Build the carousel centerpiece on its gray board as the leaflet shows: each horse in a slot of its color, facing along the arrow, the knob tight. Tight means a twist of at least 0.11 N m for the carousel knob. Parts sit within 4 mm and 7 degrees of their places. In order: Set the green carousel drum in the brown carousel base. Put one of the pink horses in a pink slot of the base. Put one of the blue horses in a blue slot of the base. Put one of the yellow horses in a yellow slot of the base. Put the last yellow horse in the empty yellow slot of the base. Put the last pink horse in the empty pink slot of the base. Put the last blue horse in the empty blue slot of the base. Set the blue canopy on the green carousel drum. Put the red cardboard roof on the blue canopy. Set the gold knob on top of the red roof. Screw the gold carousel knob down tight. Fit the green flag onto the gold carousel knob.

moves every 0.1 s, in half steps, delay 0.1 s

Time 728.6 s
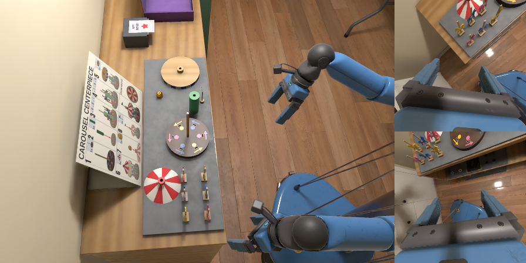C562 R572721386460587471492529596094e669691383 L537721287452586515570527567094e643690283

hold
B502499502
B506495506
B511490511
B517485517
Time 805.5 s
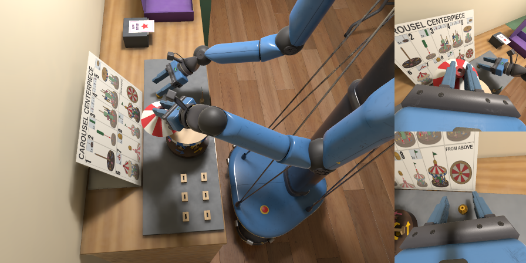C562 R464756433421555473468500595056e583690438 L477701378434555551561500579024e592690332

R502506499 L578498530
L557524521
L532546514
L515558507
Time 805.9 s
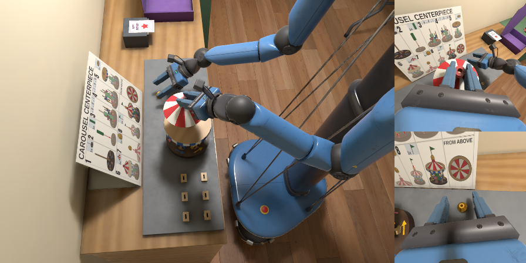C562 R465758433421555474469500595056e582690438 L494701384434555551561500579024e605691328

L504556502
L500542500
L500526500
L502514499
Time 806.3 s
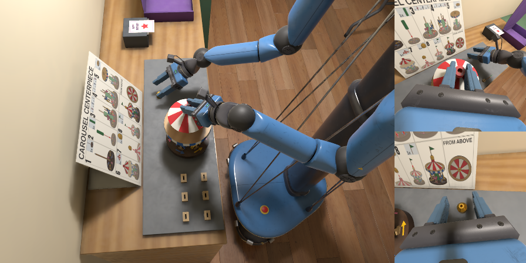C562 R464758433421555474469500595056e582690438 L496712385434555551561500579024e609690327

L502506499
hold
L500502500
hold
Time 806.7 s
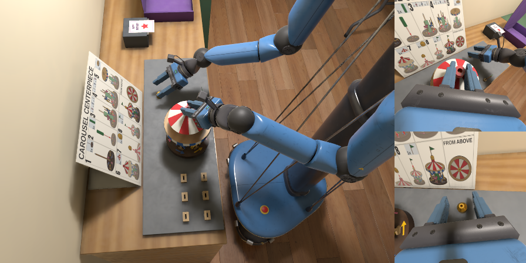C562 R464758433421555474469500595056e582690438 L496714385434555551561500579024e609690327

hold
hold
L500500500
L501504502
L501508502
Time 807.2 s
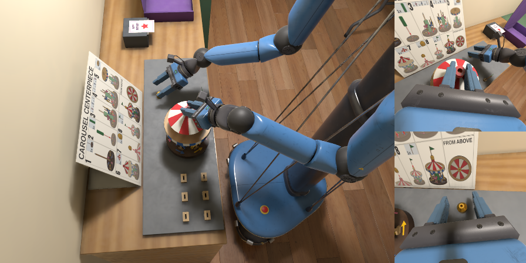C562 R464758433421555474469500595056e582690438 L496715385434555551561500579024e609690327

L500510500
L500510500
L500512500
L500514500
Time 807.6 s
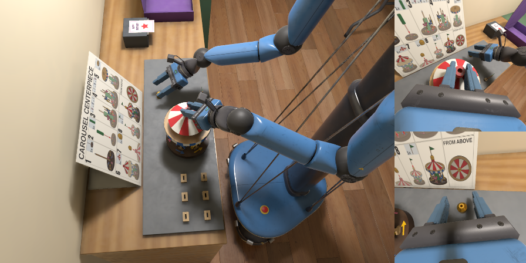C562 R464758433421555474469500595056e582690438 L496717385434555551561500579024e609690327

L500512500
L502508499
L502506499
hold
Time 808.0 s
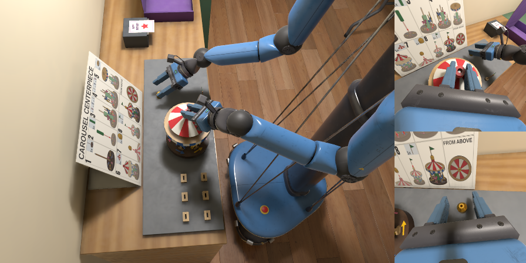C562 R464758433421555474469500595056e582690438 L496720385434555551561500579024e609690327

hold
hold
L500506500
L500512500
L500514500
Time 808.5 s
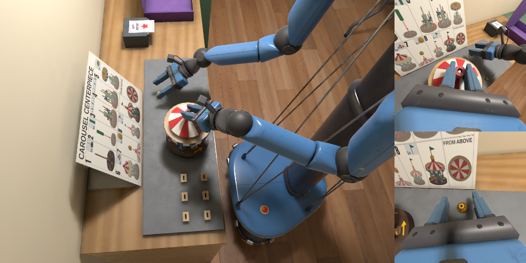C562 R464758433421555474469500595056e582690438 L496720385434555551561500579024e609690327

L500512500
L500510500
L500506500500500500516
hold
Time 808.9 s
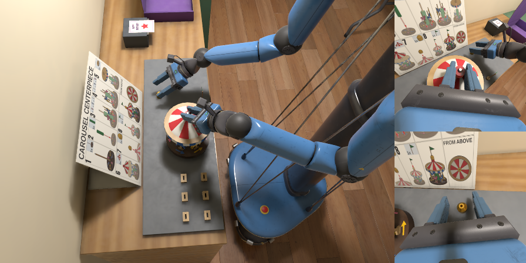C562 R464758433421555474469500595056e582690438 L496723385434555551561500579024e609690327

hold
hold
hold
hold
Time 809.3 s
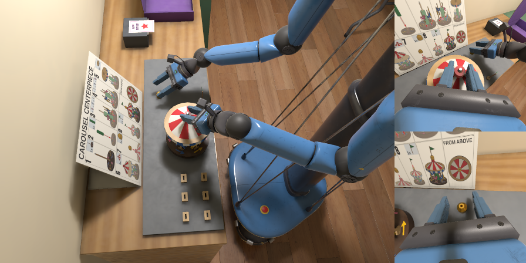C562 R464758433421555474469500595056e582690438 L496724385434555551561500579038e609690327

hold
hold
R500510500
R502520499500500500484
R500528497
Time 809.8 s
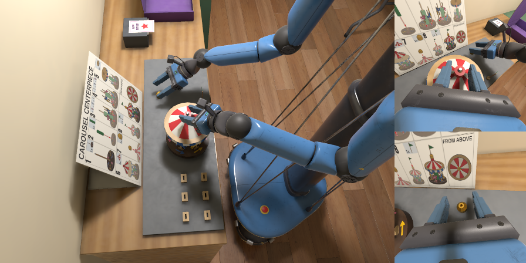C562 R464759433421555474469500595056e581690438 L496724385434555551561500579040e609690327

R499532498
R500528500
R503520500
R500508500
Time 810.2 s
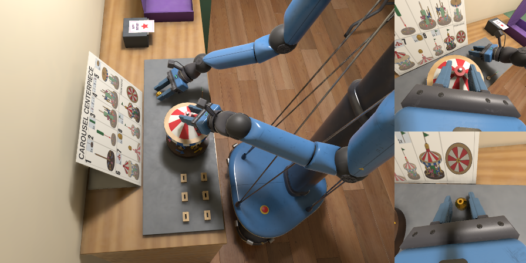C562 R465766433421555474469500595040e578689439 L496724385434555551561500579040e609690327

hold
hold
R500500500500500500460
hold
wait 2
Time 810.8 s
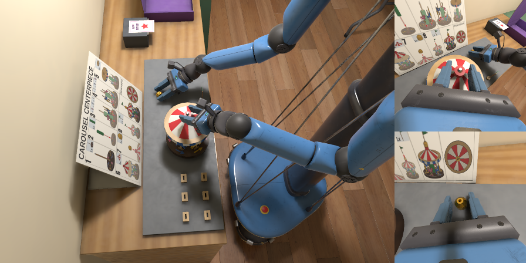C562 R464766433421555474469500595040e576689439 L496724385434555551561500579040e609690327

hold
hold
hold
hold
R500494500 L508494494
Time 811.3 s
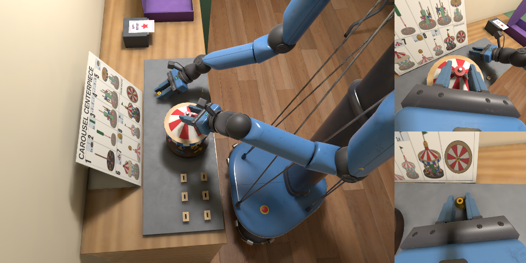C562 R464766433421555474469500595027e576689439 L496724385434555551561500579040e609690327

R502484499 L516486488500500500504
R504466495 L524478475
R506448491500498503500 L527472458
R515430477500494503500 L520472432500496500500
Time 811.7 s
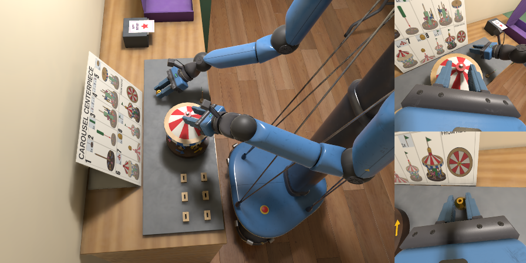C562 R465761432421555474469500595027e579690439 L500720381434555551561500579040e613690326

R525418462500490500500 L507474407499490498500
R531416448500484500500 L493482394499482498500
R536420440498478501500 L483488394498476497500
R538424436498476501500 L477492406498478497500
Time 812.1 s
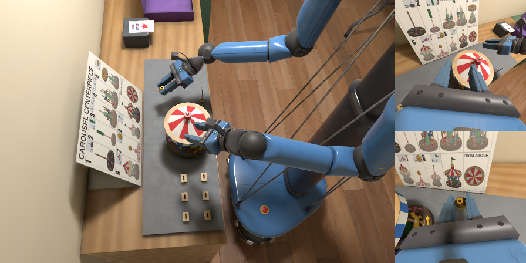C562 R471744423424555467460499592027e591691437 L500715360430556544553500585044e620689327

R538426433500476500500 L477496423499482498500
R541428431500476500500 L483498446499488498500
R545430428500476500500 L490500465
R546432427497476500500 L494500482498498501500
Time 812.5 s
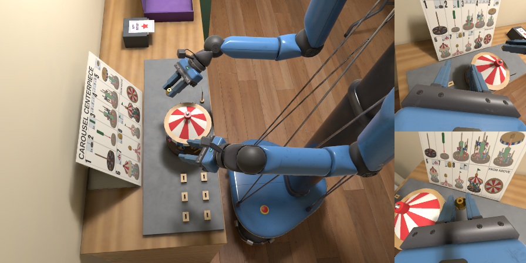C562 R480728408431556454445499583027e599690437 L496714346427557536544500590044e619689330

R543432427497476500500
R545436426500478500500
R545442426500480500500 L500500500
R541462434498486501500
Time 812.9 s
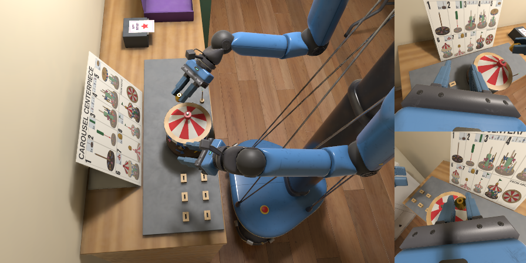C562 R489713392439556444432499573027e603690438 L495714344426557535543500590044e618689331

R533486447498492501500
R521510465
R510524483
R504524495499498498500
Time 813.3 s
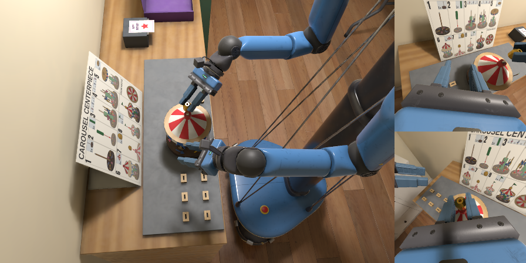C562 R496712382442556441428499570027e605690440 L495714344426557535543500590044e618689331

R500518500
R498510501
R500506500
hold
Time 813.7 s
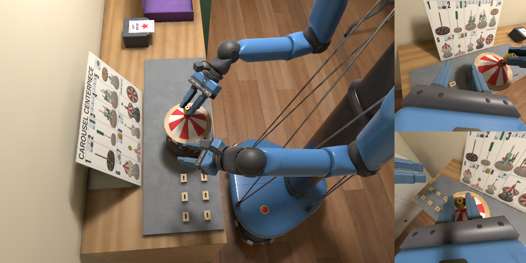C562 R495716382443556440428500569027e606690440 L495714344426557535543500590044e618689331

hold
hold
hold
R500500500
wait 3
R502500499
R502502499500500503500
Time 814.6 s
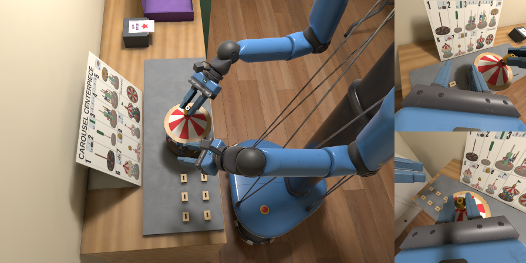C562 R496716382443556440428500569027e606690440 L495714344426557535543500590044e618689331

R501506502
R501506502
R500508500
R502508499
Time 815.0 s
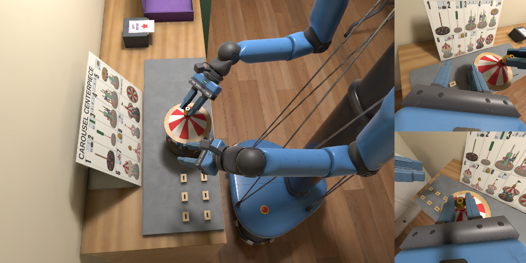C562 R496717382442555440428499569027e606690441 L495714344426557535543500590044e618689331

R502506499
R500504500
hold
hold
